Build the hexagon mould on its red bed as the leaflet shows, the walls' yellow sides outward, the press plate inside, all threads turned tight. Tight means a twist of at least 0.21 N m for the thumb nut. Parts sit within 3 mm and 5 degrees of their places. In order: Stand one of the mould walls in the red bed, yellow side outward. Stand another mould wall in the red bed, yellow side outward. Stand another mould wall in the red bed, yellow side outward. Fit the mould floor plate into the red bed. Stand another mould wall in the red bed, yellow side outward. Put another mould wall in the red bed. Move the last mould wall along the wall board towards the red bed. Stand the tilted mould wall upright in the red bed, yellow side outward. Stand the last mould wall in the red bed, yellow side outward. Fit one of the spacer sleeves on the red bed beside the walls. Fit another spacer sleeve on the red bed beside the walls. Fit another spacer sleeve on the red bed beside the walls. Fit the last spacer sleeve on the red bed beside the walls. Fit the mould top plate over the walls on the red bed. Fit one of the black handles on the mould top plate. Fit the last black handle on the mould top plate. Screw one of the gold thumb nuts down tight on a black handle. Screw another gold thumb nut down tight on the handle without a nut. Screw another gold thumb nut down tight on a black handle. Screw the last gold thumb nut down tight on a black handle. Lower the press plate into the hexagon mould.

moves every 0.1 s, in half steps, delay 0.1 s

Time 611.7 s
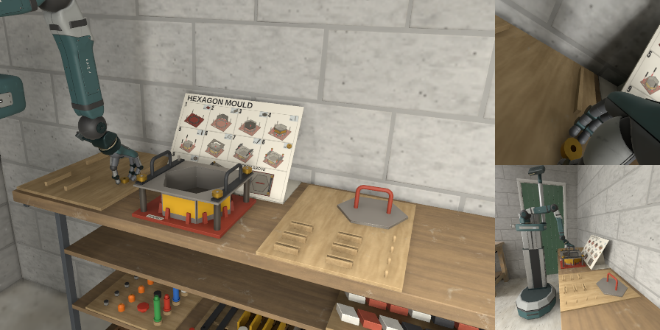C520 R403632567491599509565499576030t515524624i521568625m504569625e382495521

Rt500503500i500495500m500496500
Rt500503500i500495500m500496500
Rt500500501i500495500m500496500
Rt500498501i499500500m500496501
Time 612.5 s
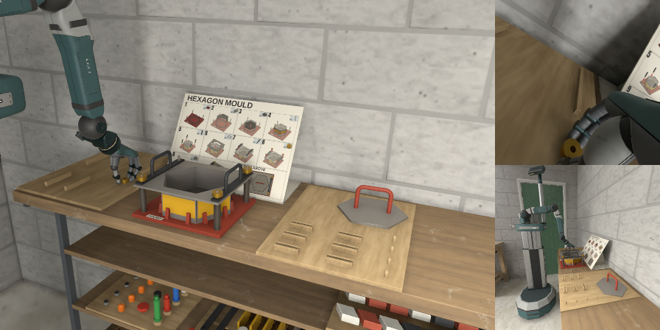C520 R403632567491599509565499576024t515524625i521564626m504562626e382495521

Rt501512497i500493498m500498498
Rt501513497i500493498m500496499
R498500499m500496499
R498486499
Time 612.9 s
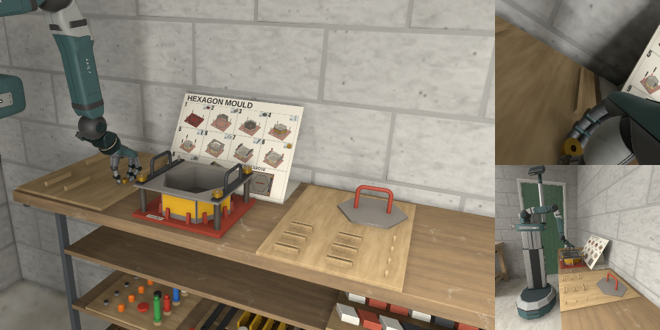C520 R403632567491599509565499576020t515527624i521562625m504562625e382495521

R500472500
R500454503
R500440500
R500420500
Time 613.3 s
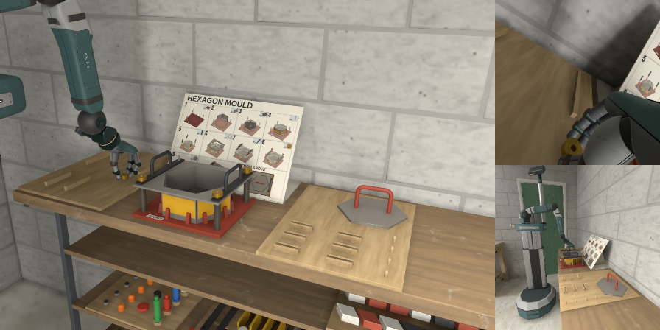C520 R403626567491599509565499576020t515527625i521562626m504562625e381487519

R500404500
R503394500
R510394497499502502500
R524406495500508503500
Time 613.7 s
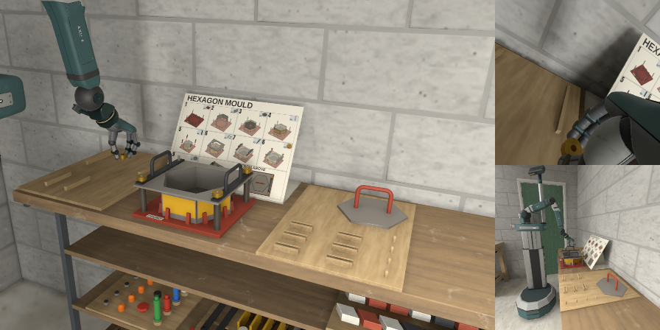C520 R403606567491599509565499576020t515528625i521562626m504562625e377469512

R540424493502512501500
R563446490503516502500
R580466488503520502500
R589484485505524504500
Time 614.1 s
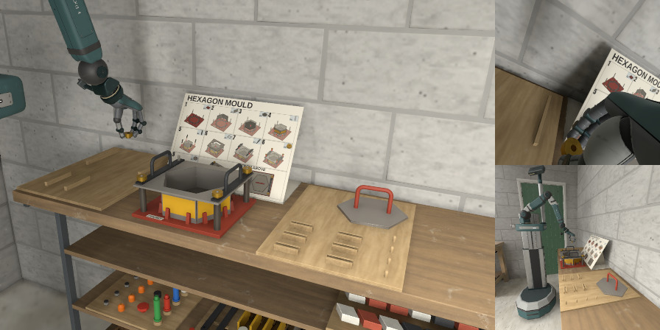C520 R413592565490599511572499569020t515528625i521562626m504562625e379461504

R593496483505524504500
R594500481505524504500
R594500481505524504500
R589502482505524504500
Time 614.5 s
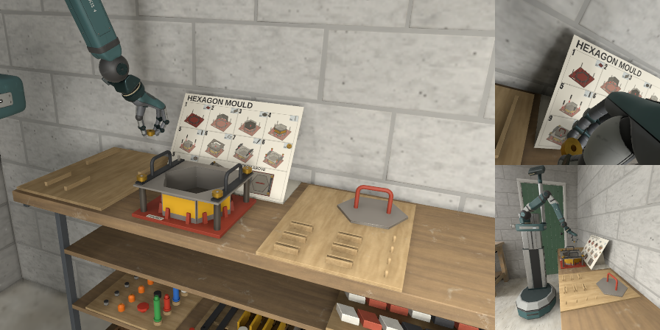C520 R431591562490598516583500556020t515528625i521562626m504562625e386465501

R582506484506522502500
R564518486504516501500
R546530489503510500500t500510498i499493498m501495498
R525540494502506501500
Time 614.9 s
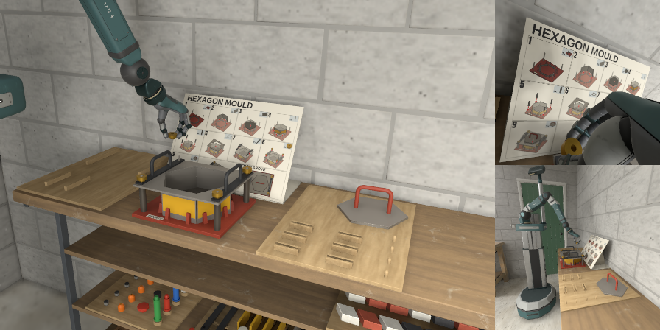C520 R446594560490597521590500545020t515528625i521562626m504562625e393470500

R514542495
R505538496
R501532496
R500518497
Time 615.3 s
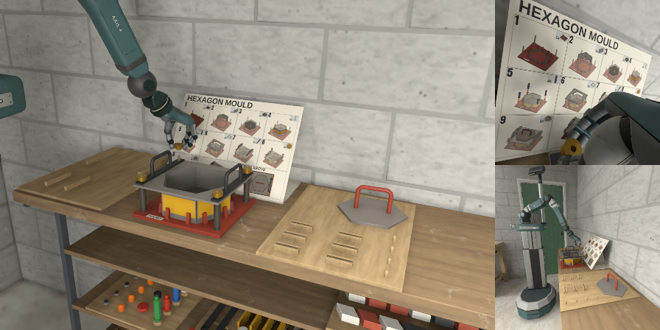C520 R449602559490597521590500543020t515527625i521562625m504562625e396477502

R500506500t500510497i500495498m500496498
Rt500508498m500497499
Ri500496499
hold
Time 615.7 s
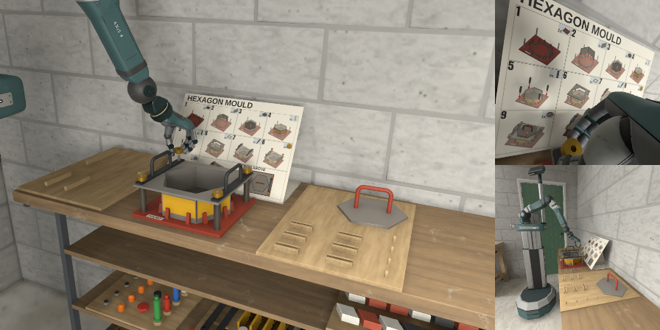C520 R449603559490597521590500543020t515527625i521562625m504562625e396478502

R500502497
R501504496
R502506497
R501504498
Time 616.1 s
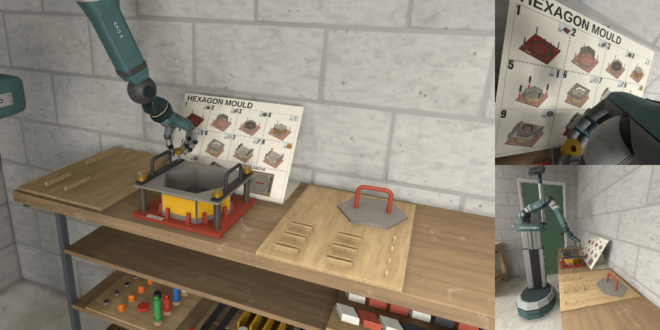C520 R449604559490597521590500543021t515527625i521562625m504562625e396478502

R500504500500500500500
R498506499
R500508500
R500510500
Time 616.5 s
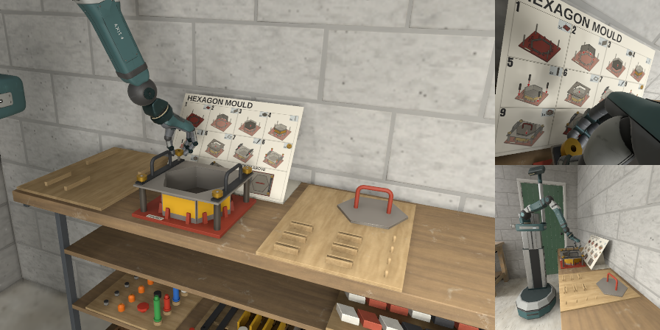C520 R449605559490597521590500543021t515527625i521562625m504562625e397479502

R500510500
R498512499
R500508500
R500506500
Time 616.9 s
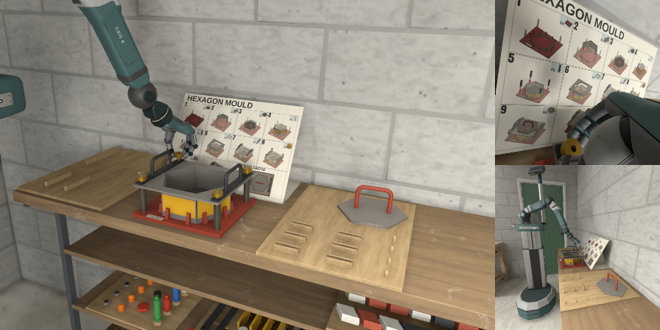C520 R449608559490597521590500543021t515527625i521562626m504562625e397481503

hold
Rt500509498i500494498
Rt500510498m500496498
Rt500511497i500493498
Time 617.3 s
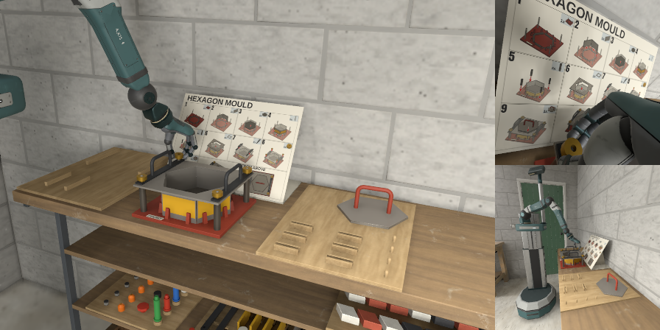C520 R449608559490597521590500543020t515527625i521562625m504562625e397481503

Rt500510498i499495499
R516502495500504500500t500504499i500498499m500499499
R534502491500506500500t500499500i500501500m500501500
R530500507500502500500t499499500i500503500m500504501
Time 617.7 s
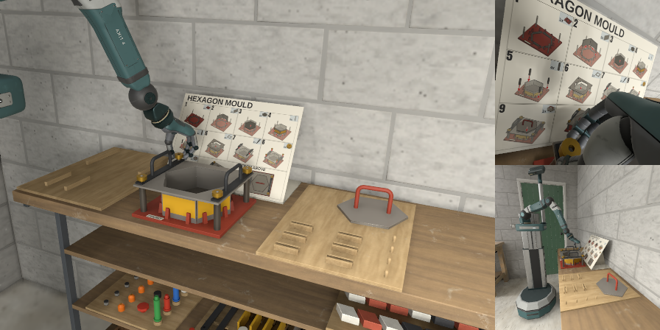C520 R451608558490597521591500541026t519520625i521561625m504561624e398482502

R509500532501496498500t497502499i500506500m500506501
R491500538501494498500i500504500
R478500529501494498500t500510499m500502500
R466500509500494500500t501511499
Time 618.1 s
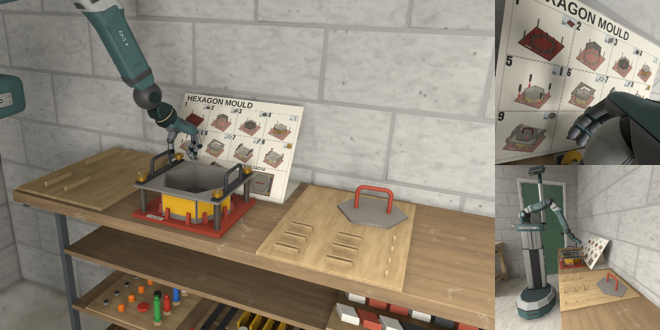C520 R450608564490597521590500544033t515518625i521566625m504567625e397483504

R453498489i500501500m500501500
R457498477i500502500
R471500473
R492504461500504500500
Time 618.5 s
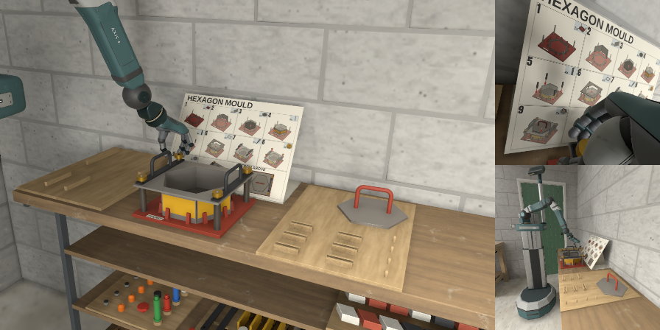C520 R443607561490597522589499546033t516525624i521568625m504577627e395479505

R505504446499508502500m500490498
R515504451499508502500m499485496
R519504464498508503500m499480495
R530504483i497488498m500482495
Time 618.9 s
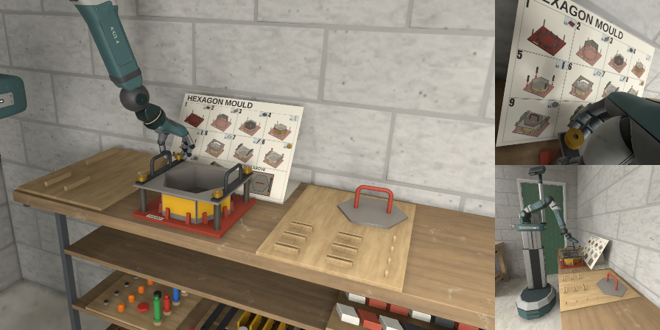C520 R446608555491597522591499542034t516525624i523579626m504569625e397479502

R543504503499506502500i497485498m500492498
R544502515i498487498m500503501
R534500518t499500500i499496500m500506502
R511498528500496500500t499501500i500502501m500506502
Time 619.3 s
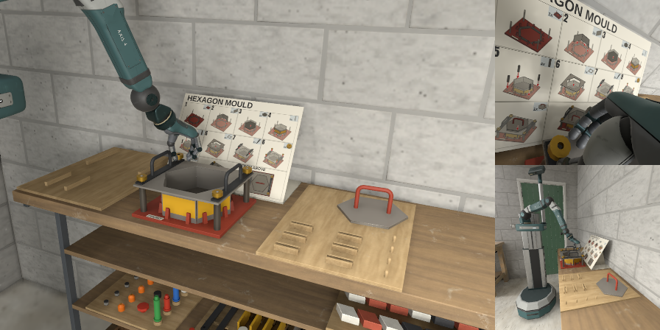C520 R453608557490597522592500539029t514520625i520564624m504565624e399482501

R493498542500492500500i501504501
R482500544501492498500t504508500
R475502533501494498500t511511500
R468500513501496498500t512516499i500501500
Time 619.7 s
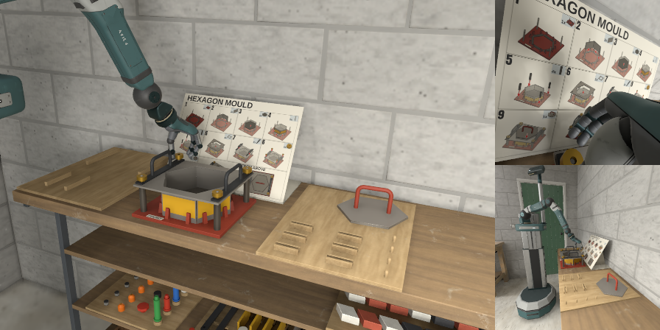C520 R449608564490597521590500544034t513519625i521567625m504568625e397483505

R457498490500496500500t507513498
R458498476t500502500
R471500473500500500500t497497500
R491502463500504500500
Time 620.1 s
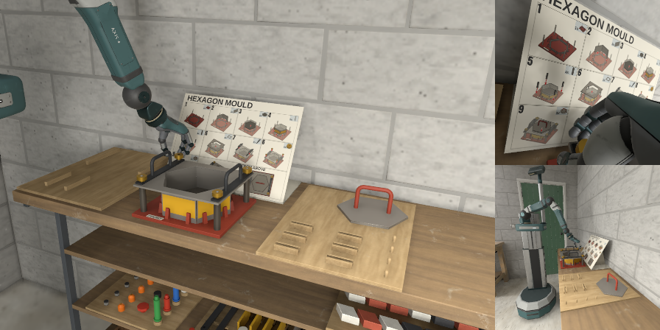C520 R443608561490597521589499546029t517528624i521568625m504577627e395480505

R505504446499508502500t498497500m500490498
R515504451499510502500m499485496
R522506464498508503500m500480495
R532504484498506503500i497487498m501482495
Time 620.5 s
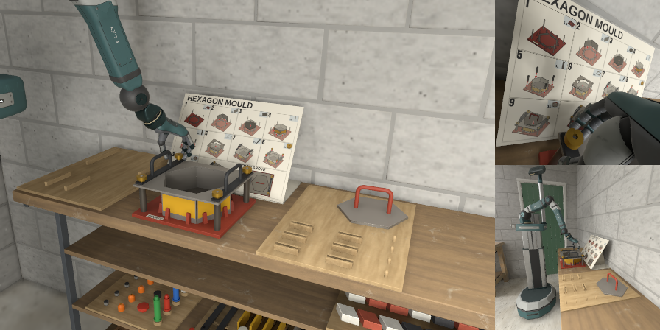C520 R446608555491597522591499542034t515525624i523579627m504569625e397479502

R542502504499506502500i497485497m501493498
R541502516i498488498m500503502
R532500517i500497499m500506502
R511498528500496500500i501502501m500506502
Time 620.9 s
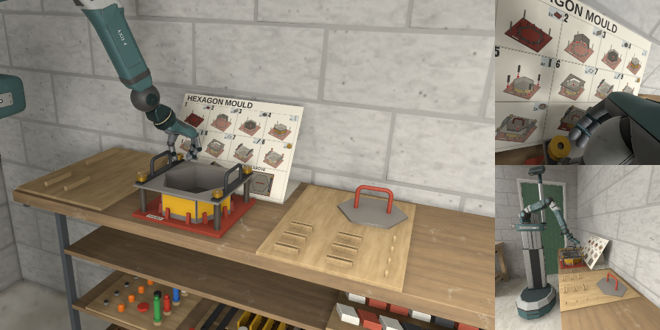C520 R453608557490597522592500539028t513521624i520564624m504565625e399482501

R495498544500492500500i501504501
R482500544501492498500t505507500
R475500533501494498500t512511500
R468500513501496498500t514516500i500501500
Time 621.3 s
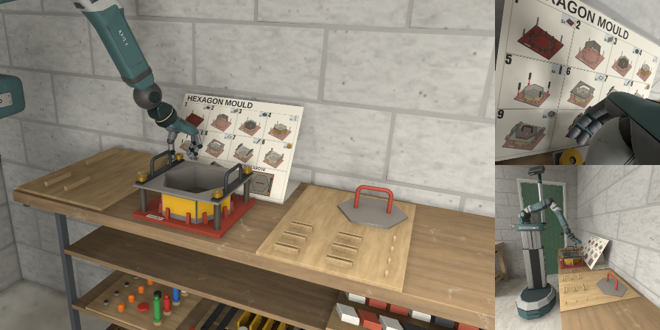C520 R449608564489597521590500544034t512519625i521567625m504568625e397483504

R456500492501496498500t508513499
R458498476t501502500
R471498473500500500500t497497500
R491502463499504502500
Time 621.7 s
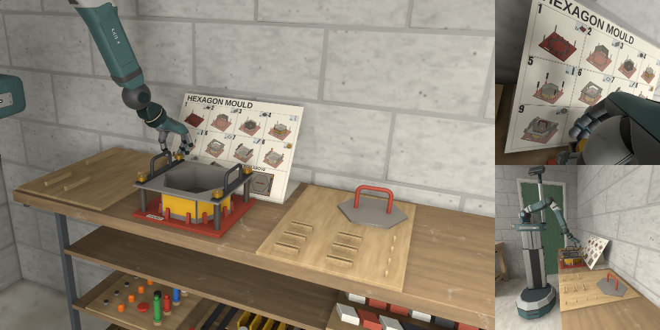C520 R443608561490597522589499546029t518528624i521568625m505577627e395480505

R507504448499508502500m499490497
R517504450499510502500m498484496
R523504463498508503500t499499500m499480495
R532504481498506503500i497488499m501481495
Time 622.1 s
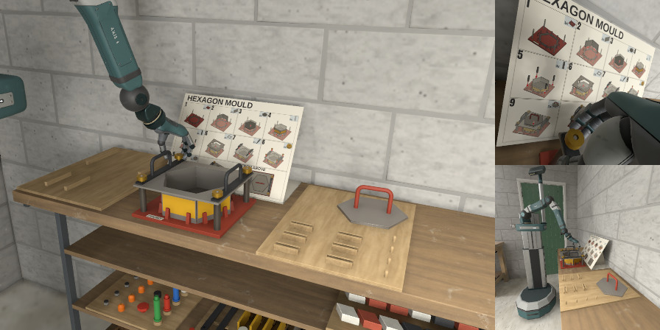C520 R446608555491597522591499542033t516526624i523579626m504569625e397479502

R543502503499506502500i497485498m500493498
R534502511i499488498m500503501
R521500506i500497499m500506502
Ri501502501m500506502
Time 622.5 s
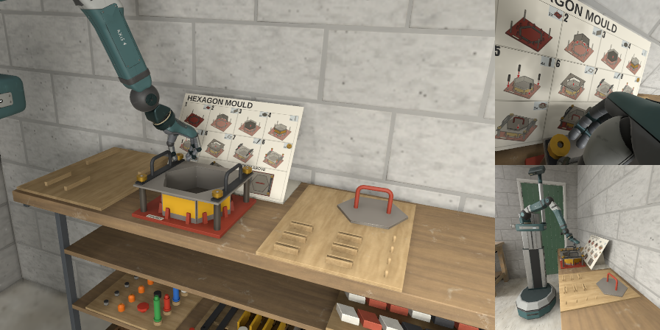C520 R452608556490597522592500539025t515524624i521564624m504565624e399481501

Ri500504501
Rt500501500i500503501
R505498506
R510498513500498500500
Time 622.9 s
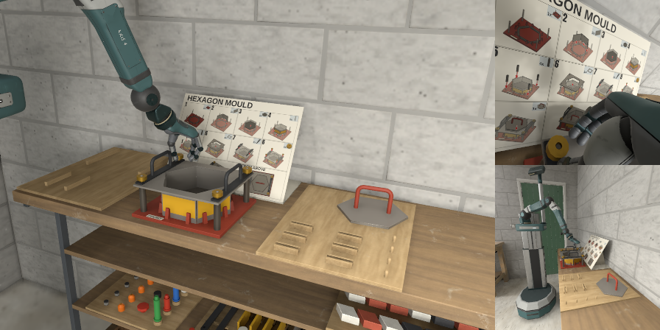C520 R452608556491597522592500539029t514524625i521568626m504568625e399481501

R504498528500496500500
R492498544500492500500
R482498544501492498500t506507500
R475500533501494498500t512512500
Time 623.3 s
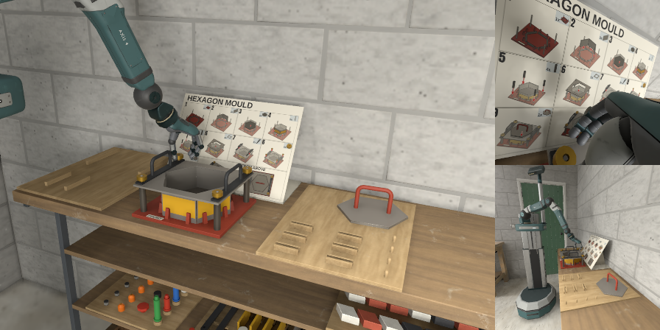C520 R451608562490597521590500544039t508514625i521568626m504568625e397483504

R466500512501496498500t511516499
R456500489500496500500t505511498
R458498476t499501500
R471500473500500500500t497497500
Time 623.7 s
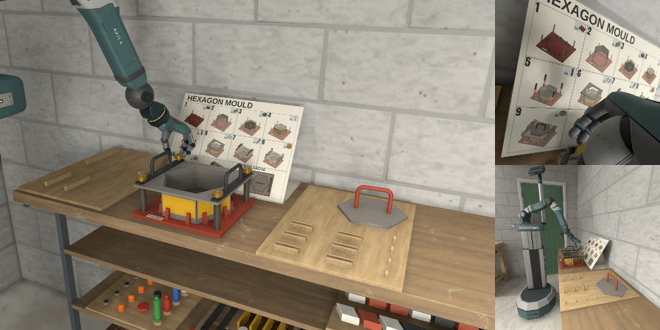C520 R443607562490597521589499546026t518530624i521568626m504573627e395480505

R491502463499504502500t497496501m500495499
R505504446499508502500m500489497
R516504449499510502500m499484496
R522504461t500499500m499479495
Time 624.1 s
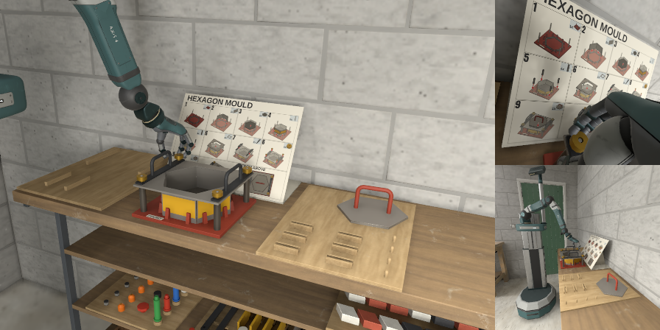C520 R444607557491597522590498543039t515526625i524578627m504580628e396478503

R532504481498506503500i497488498m501479495
R542502501499506502500i497485497m500489496
R541502516i499487497m500502501
R533500520i500496499m500507502
